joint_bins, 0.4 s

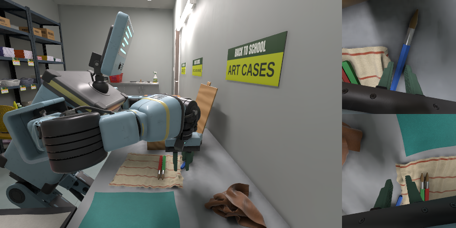R joints 142 50 -99 105 105 -86 -42, 518 -234 77, 1 11 -99, -99 -10 -2, 29. L joints 127 1 -89 70 92 -90 -42, 553 -56 16, -1 -2 -100, 93 -36 0, 24. Torso joints 272. Base. Camera 495 -791 398, -3 97 -23, 100 3 2

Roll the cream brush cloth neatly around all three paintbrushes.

128 128 128 128 128 128 128 67 128 128 128 128 128 128 129 40 128 128 128 128
